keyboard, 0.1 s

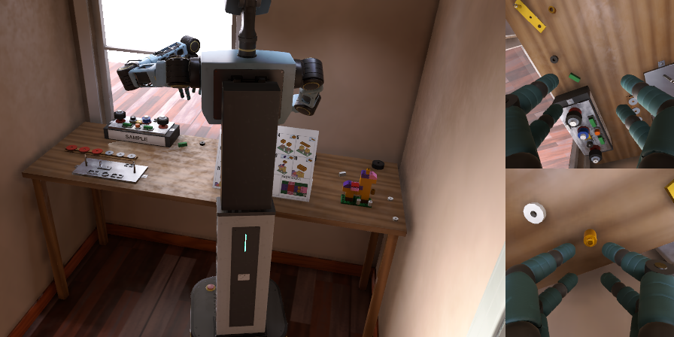R 100 1056 2088, 6 100 7, -81 0 58, 26, tips 18 -22 131, 19 20 131, -19 20 131, -19 -21 130. L -238 778 1972, 0 100 1, -54 1 -84, 62, tips 18 39 131, 19 -39 131, -19 -38 131, -19 38 131. Base. Camera 1904, 2 50 86, 100 -5 0

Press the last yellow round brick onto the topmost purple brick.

R> f5 z2 L> x1
